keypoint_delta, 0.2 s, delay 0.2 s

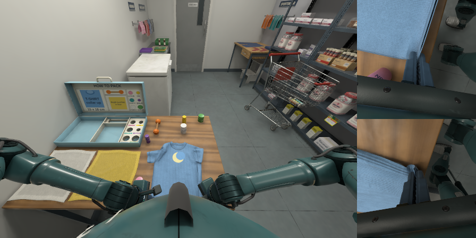R 101 576 133, -19 98 6, 41 14 -90, 2. L -115 583 142, 26 95 17, 0 17 -98, 3. Base. Head 0 42. Camera 609, 0 67 74, 100 0 0

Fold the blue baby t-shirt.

R500501499502501495499499503 L499501497500501496501499505 B500500500
